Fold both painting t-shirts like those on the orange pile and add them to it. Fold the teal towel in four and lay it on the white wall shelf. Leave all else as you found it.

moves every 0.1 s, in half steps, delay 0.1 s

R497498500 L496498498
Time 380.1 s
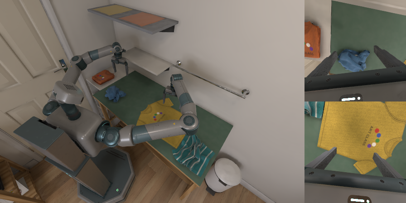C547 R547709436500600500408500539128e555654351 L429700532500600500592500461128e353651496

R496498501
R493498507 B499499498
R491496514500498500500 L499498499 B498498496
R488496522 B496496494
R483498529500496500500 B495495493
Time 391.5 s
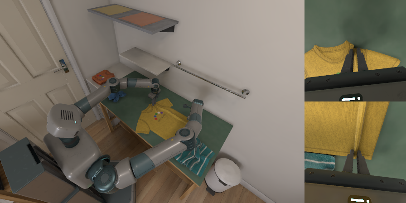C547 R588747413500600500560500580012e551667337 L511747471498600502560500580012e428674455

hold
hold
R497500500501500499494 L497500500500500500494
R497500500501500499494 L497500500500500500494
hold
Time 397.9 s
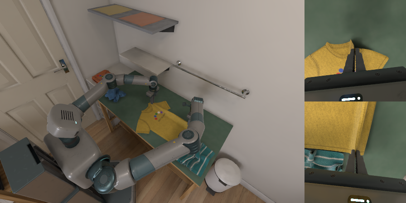C547 R583735407501600501560499580004e553656326 L505735465498600503560499580004e421664459

L494494497499500501500
hold
R496498498
hold
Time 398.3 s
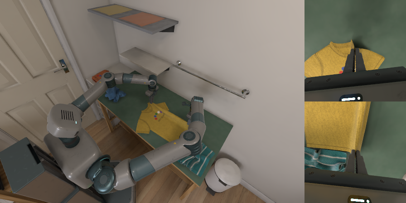C547 R583734406500600500560500580004e553655326 L505734464497600502560500580004e421664459

hold
hold
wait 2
R491476490501500499500 L492476488502500496500
R484456479504500496500 L487456480503500494500
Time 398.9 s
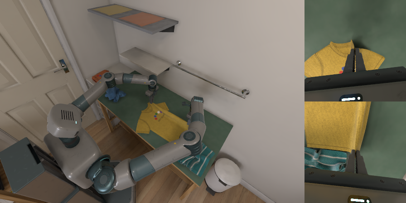C547 R582734406500600500560500580004e553655325 L505734464497600502560500580004e421664459

R479438471507500493500 L480438472505500490500
R478434466507500493500 L479434471505502490500
R476436468507500493500 L479436471505502490500
R479436471506502495500 L482438474505502490500
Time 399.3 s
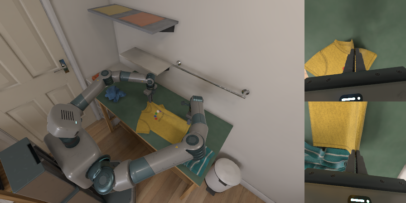C547 R579724401504600504560494580004e554648315 L502724460502600505560494580004e414657461

R484434477507502493500e497462457 L487436480508500490500
R490430482510502491500 L492430485510500491500
R494426487512500489500 L496426490512502489500
R493426490513500491500 L497426494512502489500
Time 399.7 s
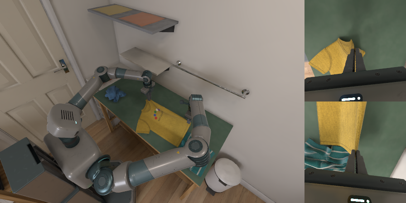C547 R577713398509599510560487579004e554641306 L500713457508599510560487579004e410650461

R495426491513502491500 L499426496512502489500
R495426491513502488500 L499426496512502489500
R495426491513502488500 L497426494512502489500
R495424491513502488500 L499426496513500488500
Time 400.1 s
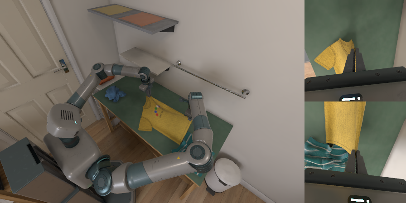C547 R577700396515597517560477577004e553637299 L501700456515597517560477577004e407643460

R499424496513502488500e489472473 L503426500515500487500
R506426500515502487500e489474475 L511426506516502488500
R511426503515502487500e488478478 L514426509516502488500
R512426505518502487500e493482480 L518428511518502487500
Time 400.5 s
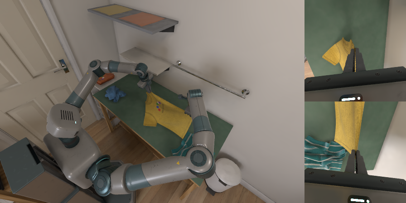C547 R577688396523594526558466574004e551632293 L502688456522594525559466574004e405636458

R514426506518502487500 L518426511516502485500
R514424506518502487500 L518426511516502485500
R512426505516502485500 L515426511516502485500
R514426506516502485500 L516430512518502487500
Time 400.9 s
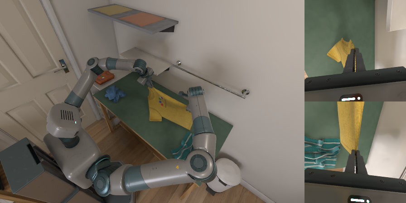C547 R580675397530589535556454569004e550629289 L505675458530589534556455569004e404630455

R518438514515502487500 L523438522518502487500e502474482
R524448524515502489500 L531450531516502488500
R530458530513502491500 L538458539515502489500
R532462533513502491500e496492520 L539464540513502491500
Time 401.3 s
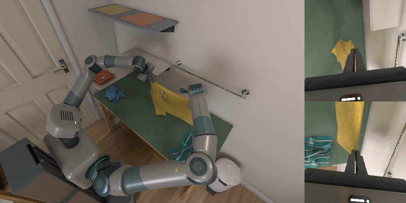C547 R584665399537583542553444564004e549628289 L510665462537583542553444564004e405626452

R532464533515502489500 L539464540513502491500
R532464533513502491500 L536464540513502491500
R534476537510502491500 L538476542510502491500
R536490543507502493500 L539490546507502493500
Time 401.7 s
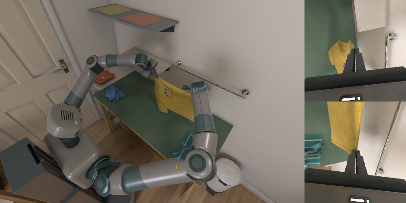C547 R590659405541578548551437558004e548627292 L517659469541578548551437559004e408626451

R540502547506500495500 L539502549506500495500
R537504547504500496500 L537504547506500495500
R525502531 L525502531
hold
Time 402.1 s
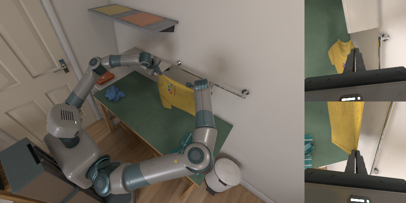C547 R597660413543575550550434557004e549629299 L525659477543575550550434556004e413629450

hold
hold
R497496500501500499500
hold
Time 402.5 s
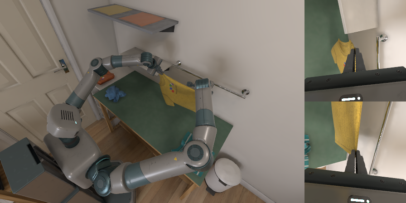C547 R598659414544575550549433556004e549629299 L526659478544574550549433556004e413629450

hold
hold
hold
hold
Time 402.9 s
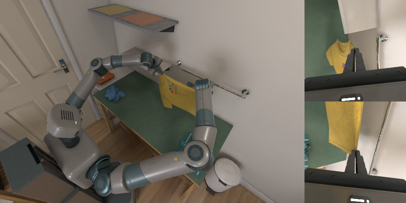C547 R598660414544574551549433556004e549629299 L526660478544574550549433556004e413629450

hold
hold
hold
hold
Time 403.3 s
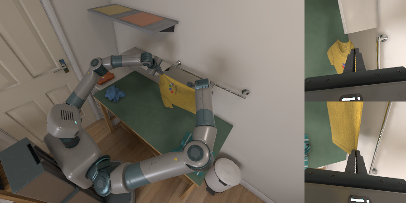C547 R598660414544574551549433556004e549629299 L526660478544574550549433556004e413629450

hold
hold
hold
hold
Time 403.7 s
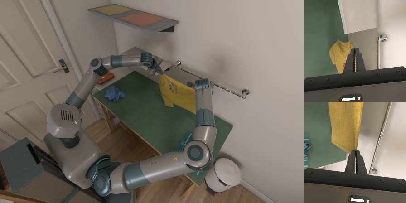C547 R598660414544574551549433556004e549629299 L526659478544574550549433556004e413629450

hold
hold
hold
hold
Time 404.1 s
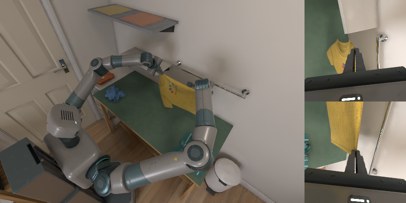C547 R598660414544574551549433556004e549629299 L526659478544574550549433556004e413629450

hold
hold
hold
hold
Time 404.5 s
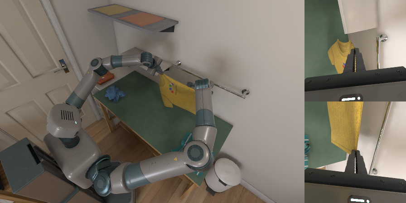C547 R598660414544574551549433556004e549629299 L526660478544574550549433556004e413629450

hold
hold
hold
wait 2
R481506491499500501500 L481508491499500501500
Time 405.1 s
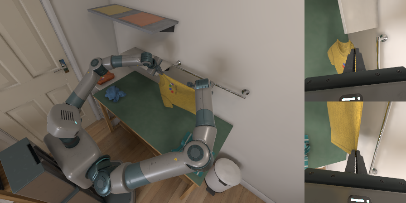C547 R598660414544574551549433556004e549629299 L526660478544574550549433556004e413629450

R464518481497500503500 L465520483497500503500
R453526475 L453526475496500504500
R450528472496500504500 L450528472496500504500
R452532473496500504500e501500480 L452532473496500504500
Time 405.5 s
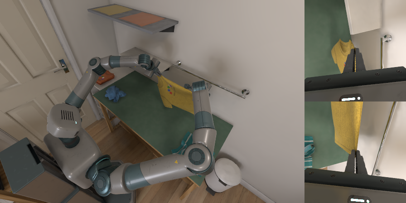C547 R592664411543576549550435557004e550629295 L519664475543576549550435557004e408630453

R454538476494500505500 L454538476496500504500
R456540478 L454542479496500504500
R457540479496500504500 L456542478496500504500
R456540478496500504500 L456542478494500505500
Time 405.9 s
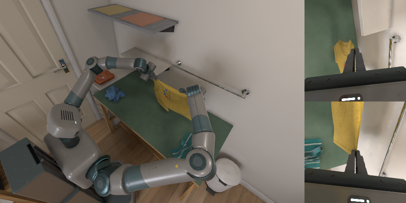C547 R585671407541578547551437559004e550630290 L512671471541578547552437558004e402631457

R457540477496500504500 L457540477
R457540477496500504500 L456540478494500503500
R456540478496500504500 L456540478496500504500
R456540478494500505500 L456542478494500505500
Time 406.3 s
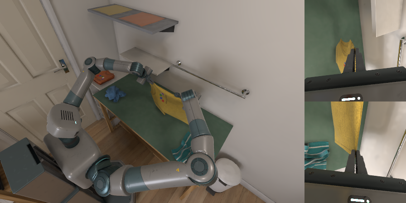C547 R578678403539580545553440560004e551632287 L505678467540580545553440560004e397634460

R457542477 L457542477494500505500
R459544472496500504500e502504490 L457544474494500505500
R459546470496500504500e502506487 L459546470496500504500
R459544467494500505500 L461548465496500504500e485512511
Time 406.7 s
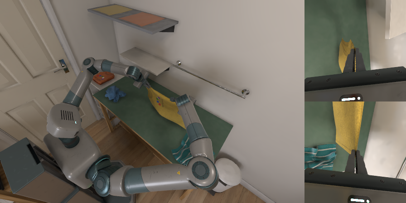C547 R571686399538582543554443562004e551633284 L498686462537582543555443562004e393636462

R461548465494500505500 L461548465494500505500e487512509
R461548465494500505500 L461548465494500505500
R461550465494500505500 L459548464494500505500
R461548465493500504500 L459548464494500505500
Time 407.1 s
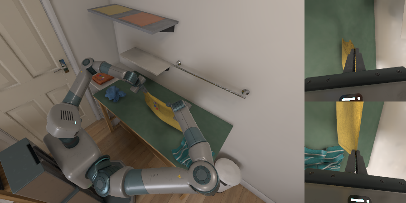C547 R564695393535585540556447563004e552635281 L492695456535585540556447563004e390638464

R462548464494500505500 L461548465493500504500
R459548464494500505500 L461550465493500504500
R459548464494500505500 L461548465494500505500
R461548465 L461548465494500505500
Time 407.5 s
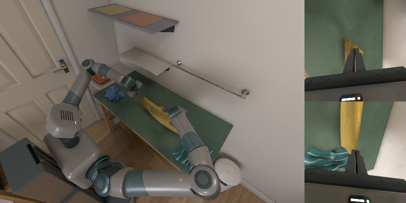C547 R558703387533587537558450565004e553638278 L485703450533587537557450565004e388642466

R462548464496500504500 L461548465494500505500
R464546466494500505500e505512490 L464548466494500505500
R466544466494500505500e503510494 L466546466
R468544467494500505500 L468546467494500505500
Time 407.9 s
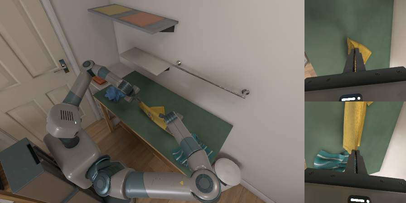C547 R552712381530589535559454566004e554641276 L479712445530589535559454567004e388645467

R469544466494500505500 L468546467494500505500
R471544467494500505500 L469544466494500505500e504516504
R471544467494500505500 L469544466494500505500e506516503
R469546466494500505500 L469544466494500505500e507520505
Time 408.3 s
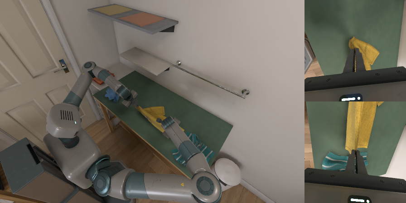C547 R547720375528591532560458568004e555644274 L474720439528591532560458568004e388648468

R471542467494500505500 L472544469494500505500e505520506
R478528479 L478530479e506516503
R488514489
R494502497
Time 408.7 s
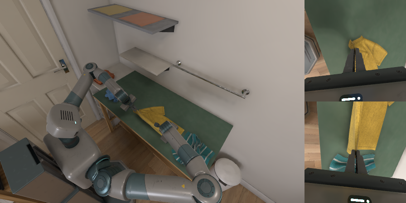C547 R543726371526592530561461569004e556647273 L471726435526592530561461569004e389650469

hold
hold
hold
hold
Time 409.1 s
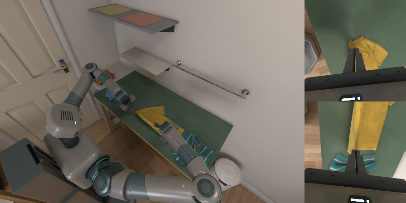C547 R543726371525592530561461569004e556647273 L471726435526592529561461569004e389650469

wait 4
R492508491497500500500 L491508490499500501500
R484520482 L484520482
R479528476497500503500 L480528475497500503500
R477530475497500503500 L477530475497500503500
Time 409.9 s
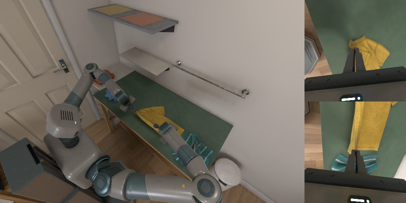C547 R542729369525593528561462569004e556648273 L469729433525593528561462569004e390652469

R477528475497500503500 L477528475497500503500
R477528472497500503500 L477530475497500503500
R476528473497500503500e503510494 L477530475497500503500
R477530475496500504500 L476530473496500504500
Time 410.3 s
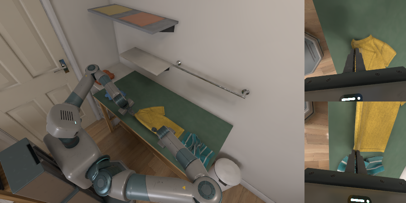C547 R538734364524593527562464570004e557651271 L465734428523593527562464570004e391655469

R476532473496500504500e506522497 L476532473496500504500
R476534470496500504500e507540496 L475534472494498503500
R475536469496500504500 L475536469494500503500
R475534472496500504500 L476534470496500504500
